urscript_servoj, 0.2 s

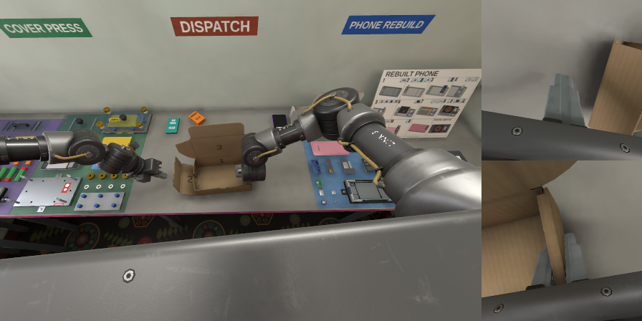R joints 69 7 -118 96 -61 -51 -2, 473 -72 22, 47 0 -88, 0 -100 0, 9. L joints 78 49 -122 105 -31 -10 -44, 460 270 60, 13 -34 -93, -5 -94 34, 0. Torso joints 853. Base. Head -6 60. Camera 114 -6 732, 50 -5 -87, -10 -100 0
servoj([1.2058, 0.1209, -2.0559, 1.6785, -1.0611, -0.8979, -0.0347]) # right
rq_move(233) # right
servoj([1.3700, 0.8515, -2.1257, 1.8258, -0.5433, -0.1700, -0.7679]) # left
rq_move(255) # left
set_torso([0.853])
set_base([0.000, 0.000, 0.0000])
set_head([-0.0986, 1.0497])

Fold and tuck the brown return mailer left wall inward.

servoj([1.1895, 0.1162, -2.0790, 1.6624, -1.0246, -0.9484, -0.0465]) # right
rq_move(236) # right
servoj([1.3206, 0.7827, -2.1166, 1.7684, -0.5306, -0.1750, -0.7491]) # left
set_base([0.000, 0.000, -0.0003])
